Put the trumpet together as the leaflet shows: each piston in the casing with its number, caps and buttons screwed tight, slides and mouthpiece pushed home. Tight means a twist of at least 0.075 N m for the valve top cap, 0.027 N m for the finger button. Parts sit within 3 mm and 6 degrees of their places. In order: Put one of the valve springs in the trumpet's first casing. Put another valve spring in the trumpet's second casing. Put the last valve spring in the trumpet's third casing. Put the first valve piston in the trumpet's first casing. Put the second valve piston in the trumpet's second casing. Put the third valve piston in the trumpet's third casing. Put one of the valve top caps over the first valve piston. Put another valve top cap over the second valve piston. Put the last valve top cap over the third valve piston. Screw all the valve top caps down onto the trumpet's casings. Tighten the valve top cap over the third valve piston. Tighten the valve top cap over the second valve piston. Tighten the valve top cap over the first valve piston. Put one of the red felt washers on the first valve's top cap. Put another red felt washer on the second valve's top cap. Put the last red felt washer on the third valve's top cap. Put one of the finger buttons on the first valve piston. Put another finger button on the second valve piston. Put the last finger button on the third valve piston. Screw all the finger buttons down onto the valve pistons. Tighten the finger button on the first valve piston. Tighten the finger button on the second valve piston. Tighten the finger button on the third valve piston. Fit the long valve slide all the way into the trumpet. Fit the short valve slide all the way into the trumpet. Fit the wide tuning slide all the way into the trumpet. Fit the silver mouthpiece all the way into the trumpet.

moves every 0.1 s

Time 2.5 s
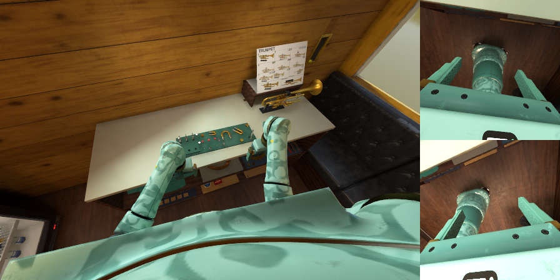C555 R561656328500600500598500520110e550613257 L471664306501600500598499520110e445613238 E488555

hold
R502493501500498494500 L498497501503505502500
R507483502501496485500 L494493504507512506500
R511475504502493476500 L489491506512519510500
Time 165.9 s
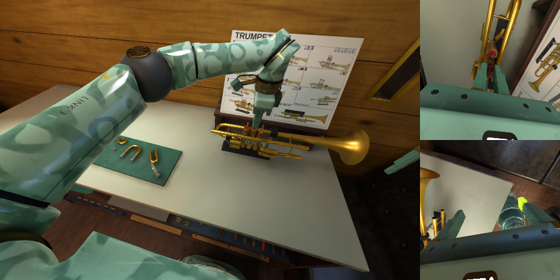C548 R607575273500600500526500403110e637540210 L541586337501600500527500596014e472532312 E515548

hold
hold
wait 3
L500499499
hold
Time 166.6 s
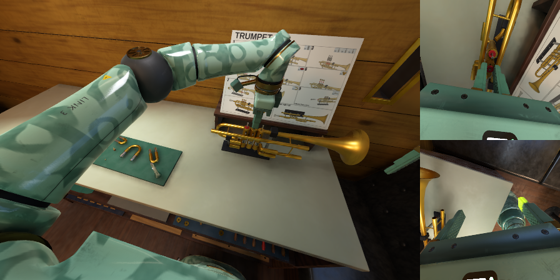C548 R607575273500600500526500403110e637540210 L541586337501600500527500596014e472532312 E515548

hold
hold
L500504499
L500508499
L499509499
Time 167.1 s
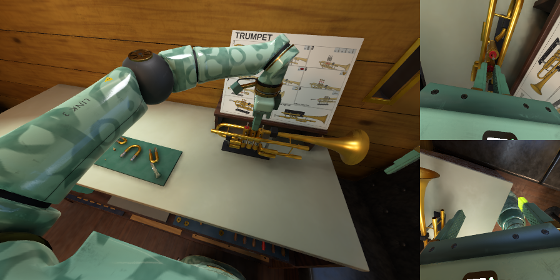C548 R607575273500600500526500403110e637540210 L542588337501600500527500596014e472533312 E515548

L499507500
hold
L500501500500500500511
hold
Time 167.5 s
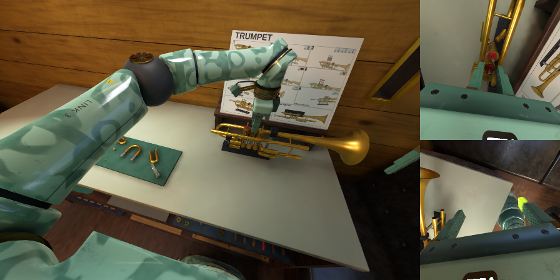C548 R607575273500600500526500403110e637540210 L541590337501600500527500596025e472535313 E515548

hold
L500499499
L499497499
L498488499
L493481500
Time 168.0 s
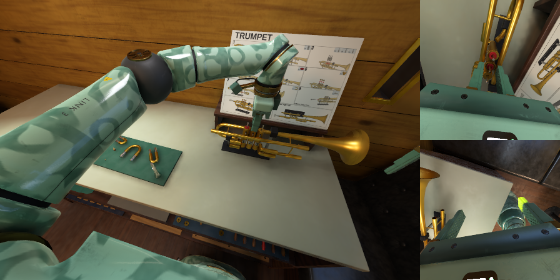C548 R607575273500600500526500403110e637540210 L541587337501600500527500596025e472533312 E515548

L473489502
L450502504e447504516
L437511506e437511515
L435513506
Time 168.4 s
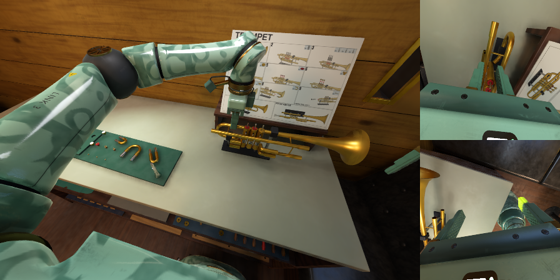C548 R607574273500600500526500403110e638540210 L520588339501600500528499596025e453533317 E515548

L435514505
L437513504499501501500
L436514505
L435514505
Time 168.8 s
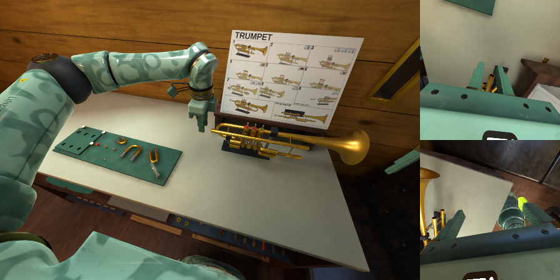C548 R607574273500600500526500403110e637540210 L497593341501600500528499596025e427536317 E515548

L435514505
L436514505
L437514505500501500500
L436513505
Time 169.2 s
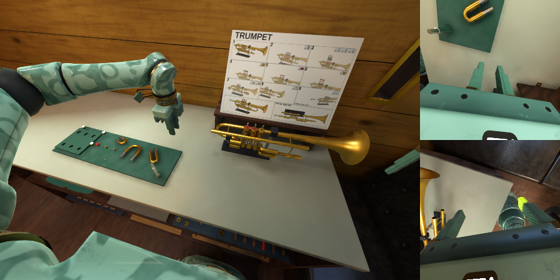C548 R607574273500600500526500403110e637540210 L466599345502600501529499596025e404539309 E515548

L436513505
L437513504
L437513505
L437513505
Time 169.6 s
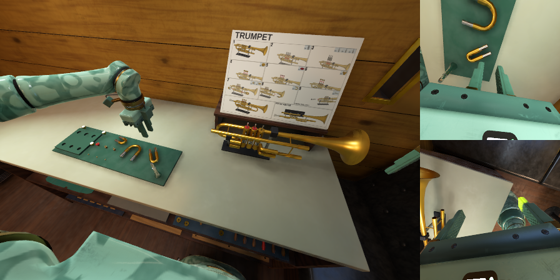C548 R607574273500600500526500403110e637540210 L442604347502600500529499596025e388540297 E515548

L438513505500501501500
L437513505
L437513505
L438513505
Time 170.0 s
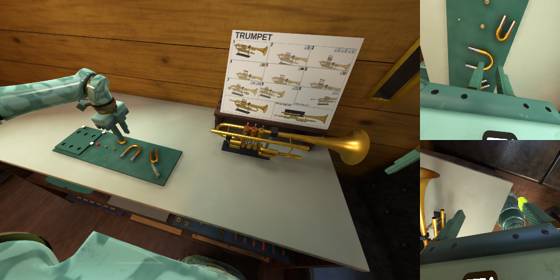C548 R607574273500600500526500403110e637540210 L411611350501600500530499595025e379542287 E515548

L437513505501500500500
L438512505
L437513505
L441513505500501501500
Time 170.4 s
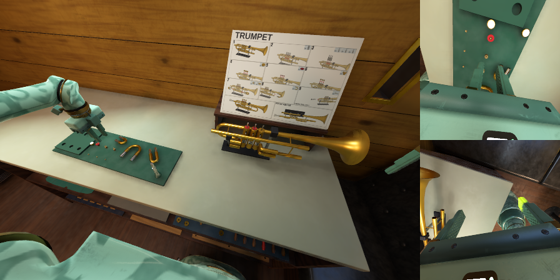C548 R607574273500600500526500403110e637540210 L387616352502600501530499595025e376543282 E515548

L458515504
L477516503
L491511501
hold
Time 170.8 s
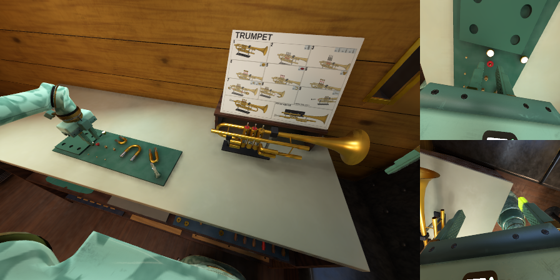C548 R607574273500600500526500403110e637540210 L375623353501600500531499595025e377546283 E515548

hold
hold
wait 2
L501500501
hold
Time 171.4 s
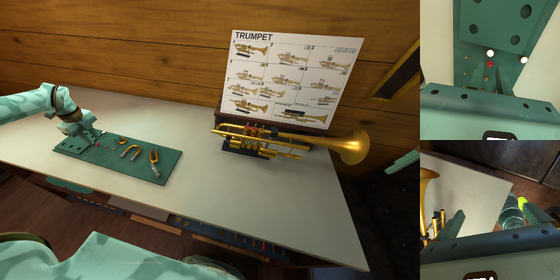C548 R607574273500600500526500403110e637540210 L375622354501600501531499595025e377546284 E515548

hold
hold
L500506499
L500512499
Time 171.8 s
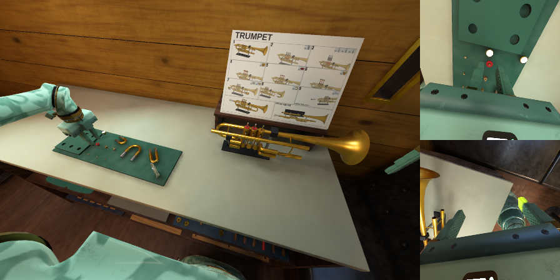C548 R607574273500600500526500403110e637540210 L375623354501600501531499595025e378546284 E515548

L500513499
L499510500
L499506499
L500502500501500500485
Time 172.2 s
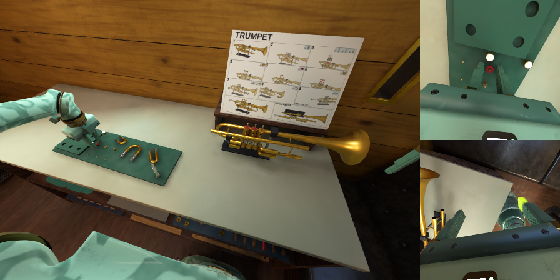C548 R607574273500600500526500403110e637540210 L375628354501600500531499595025e378548285 E515548

hold
hold
hold
hold
